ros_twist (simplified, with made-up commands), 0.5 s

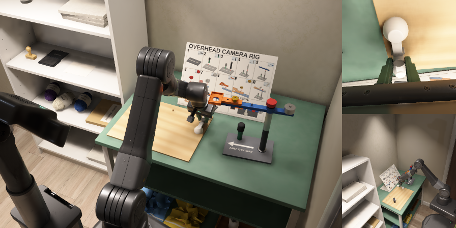R 699 82 41, 34 5 -94, -15 99 0, 23. Camera -343 -483 1143, 60 43 -67, 56 -83 -3

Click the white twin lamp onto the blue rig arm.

twist: {linear: {x: 0.077, y: 0.038, z: 0.129}, angular: {x: 0.00, y: 0.00, z: 0.10}}
gripper: {position: 0.000}
